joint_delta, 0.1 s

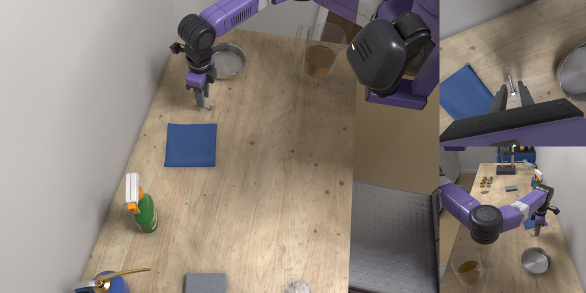R joints 48 81 -96 99 80 -86 58, 827 -18 44, -1 -1 -100, -12 -99 1, 28. Torso joints 482. Camera 607 677 950, 12 -50 -86, -98 -22 -1

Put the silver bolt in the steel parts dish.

R502495494502493511502500
